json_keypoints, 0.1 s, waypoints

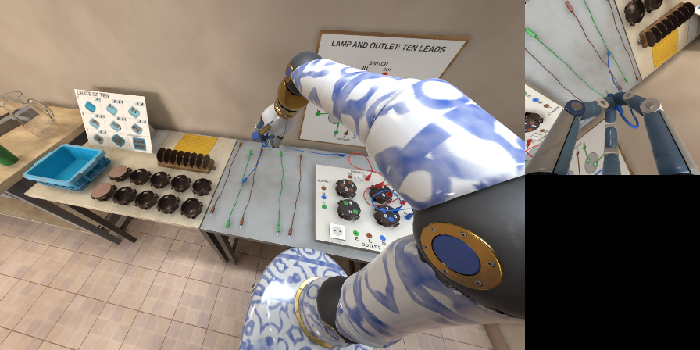R 450 238 347, 28 32 -90, 81 43 40, 3, tips 0 -4 143, 11 3 146, -12 4 146. Base. Head 12 52. Camera 14 166 716, 61 12 -78, 20 -98 0
{"arm": {"points": [415.5, 199.7, 455.7, 440.3, 232.8, 342.4, 458.8, 242.6, 351.7], "thumb": [0.0, -4.3, 142.8], "index": [11.1, 3.5, 145.8], "middle": [-11.9, 3.5, 145.8]}, "base": [0.0, 0.0, 0.000], "head": [0.202, 0.900]}

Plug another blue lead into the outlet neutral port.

{"arm": {"points": [413.6, 168.0, 458.7, 429.1, 194.3, 341.9, 450.6, 206.6, 350.5], "thumb": [0.0, 7.1, 135.4], "index": [-12.5, -7.1, 129.3], "middle": [12.2, -7.5, 129.7]}, "base": [-0.1, 0.0, 0.000]}
